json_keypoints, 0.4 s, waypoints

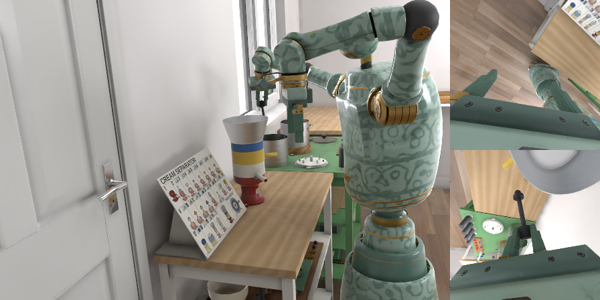R 415 -407 398, 5 -31 -95, 99 14 0, 22. L 390 380 424, 0 0 -100, 0 -100 0, 110. Base. Camera 554 1473 662, 2 -97 -24, -100 0 -8
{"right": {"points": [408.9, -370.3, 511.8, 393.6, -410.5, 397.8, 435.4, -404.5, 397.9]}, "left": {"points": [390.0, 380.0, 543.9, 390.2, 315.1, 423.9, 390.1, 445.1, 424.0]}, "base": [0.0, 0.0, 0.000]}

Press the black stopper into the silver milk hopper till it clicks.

{"right": {"points": [412.5, -332.2, 568.2, 415.6, -391.3, 463.4, 435.1, -386.7, 463.3]}, "left": {"points": [390.3, 380.4, 544.2, 390.5, 315.4, 424.2, 390.4, 445.4, 424.2]}, "base": [0.0, -0.1, 0.000]}
